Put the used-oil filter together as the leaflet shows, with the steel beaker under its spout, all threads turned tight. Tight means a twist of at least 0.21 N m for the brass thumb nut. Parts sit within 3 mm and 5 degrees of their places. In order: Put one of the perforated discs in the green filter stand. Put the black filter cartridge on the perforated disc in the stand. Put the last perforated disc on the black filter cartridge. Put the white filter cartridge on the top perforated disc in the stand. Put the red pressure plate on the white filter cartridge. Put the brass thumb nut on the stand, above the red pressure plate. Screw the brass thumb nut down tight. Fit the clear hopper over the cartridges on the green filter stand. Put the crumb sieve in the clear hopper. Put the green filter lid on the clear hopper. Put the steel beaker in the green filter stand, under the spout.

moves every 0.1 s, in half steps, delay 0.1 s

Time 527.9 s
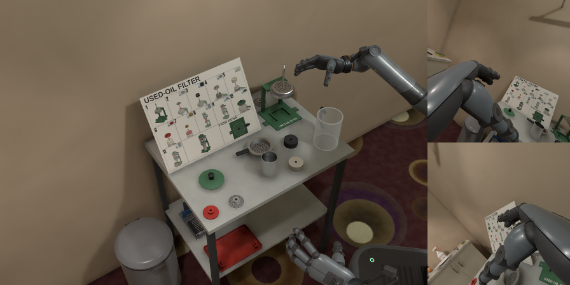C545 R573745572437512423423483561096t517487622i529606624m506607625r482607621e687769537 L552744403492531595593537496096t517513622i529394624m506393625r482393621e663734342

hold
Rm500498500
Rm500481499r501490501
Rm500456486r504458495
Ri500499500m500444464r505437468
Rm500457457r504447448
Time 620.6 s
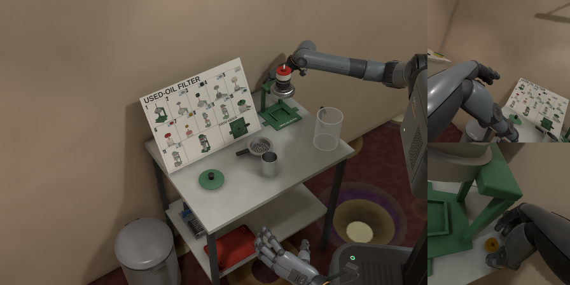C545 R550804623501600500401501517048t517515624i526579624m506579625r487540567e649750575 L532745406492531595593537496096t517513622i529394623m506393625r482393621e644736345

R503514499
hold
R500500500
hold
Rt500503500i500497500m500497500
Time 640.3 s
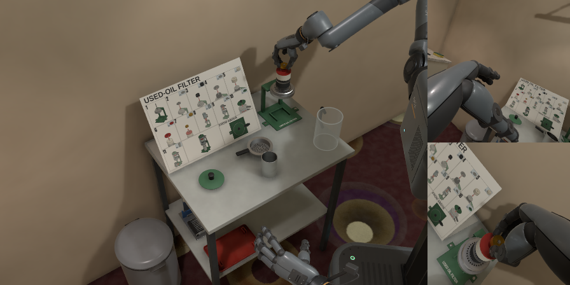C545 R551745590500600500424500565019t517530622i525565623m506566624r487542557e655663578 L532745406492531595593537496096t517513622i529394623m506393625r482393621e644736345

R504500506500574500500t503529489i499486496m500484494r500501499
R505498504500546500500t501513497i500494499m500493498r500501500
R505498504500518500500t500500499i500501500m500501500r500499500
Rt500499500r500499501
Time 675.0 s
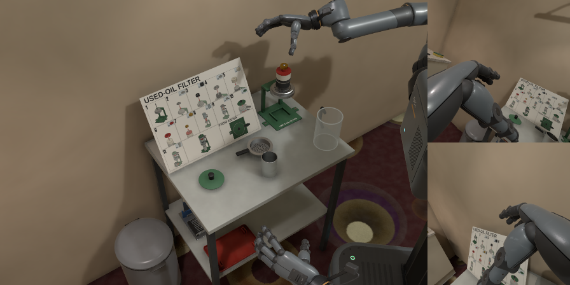C545 R540708570439558447424476561096t517478618i530614619m506615620r481614617e677695585 L532745406492531595593537496096t517513622i529394623m506393625r482393621e644736345

R555546474512472483500t500500499i500500499m500499500e529532489
R555548478512470483500i500504499m500501501e524554491
R556548481512468483500t500484495e517568492
R555550483513468486500m500501500e511574490
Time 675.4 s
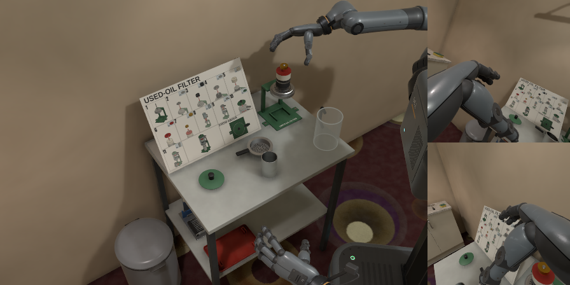C545 R553718564459569440410482541096t517484619i530613620m506614621r481614617e684701582 L532745406492531595593537496096t517513622i529394623m506393625r482393621e644736345

R553552484515470487500e512556488
R552554486515470487500e512534488
R553558488515470487500e516520487
R553560493516470487500
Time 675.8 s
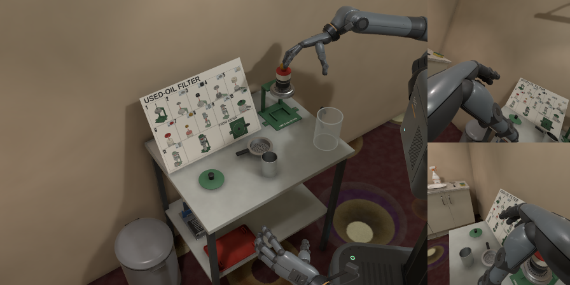C545 R566730560480578441402487517096t517480618i530613620m506614621r481614617e687714579 L532745406492531595593537496096t517513622i529394623m506393625r482393621e644736345

R554564497516470489500
R552568501517472490500
R550572500517472490500
R549576502517472492500e513498490
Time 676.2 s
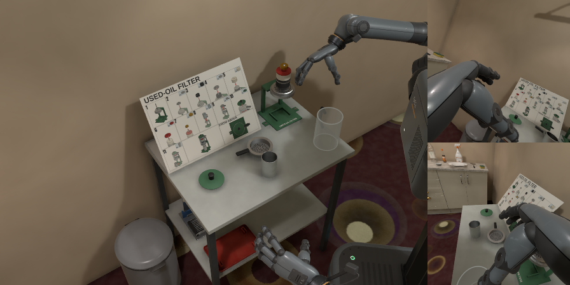C545 R579745560498586449400494494096t517480618i530613620m506614621r481614617e691717576 L532745406492531595593537496096t517513622i529394623m506393625r482393621e644736345

R544574504516474494500e514508489
R532560501512480497500e503526488
R518542499508486497500e501522494
R507522499
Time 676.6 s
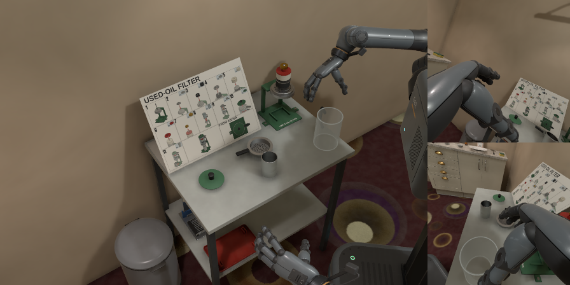C545 R587760560509590458403499476096t517480618i530613620m506614621r481614617e693720573 L532745406492531595593537496096t517513622i529394623m506393625r482393621e644736345

hold
R500500500502500501500
R500500500
hold
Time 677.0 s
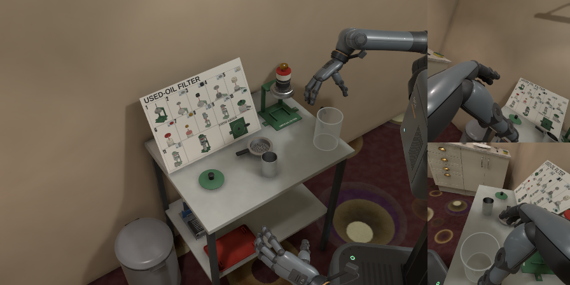C545 R588762560510591460403500474096t517480618i530613620m506614621r481614617e693721573 L532745406492531595593537496096t517513622i529394623m506393625r482393621e644736345

R501502498
R501518492
R504536486
R506550481
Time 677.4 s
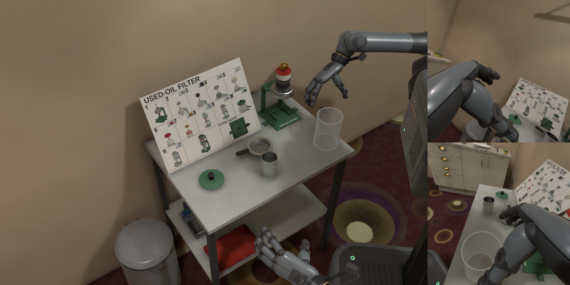C545 R588765559510591460403500474096t517480618i530613620m506614621r481614617e694721573 L532745406492531595593537496096t517513622i529394623m506393625r482393621e644736345

R507556479
R506550481
R505540485
R503530488e502496501
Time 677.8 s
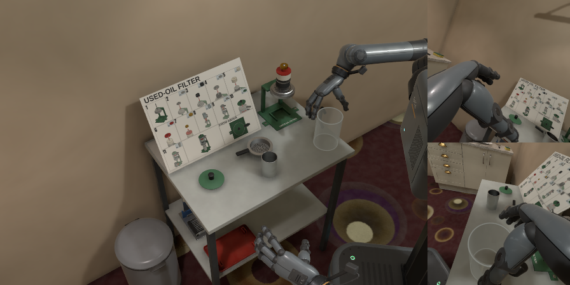C545 R590776555511591460403500474096t517480618i530613620m506614621r481614617e695722571 L532745406492531595593537496096t517513622i529394623m506393625r482393621e644736345

R502524490
R502514494
hold
hold
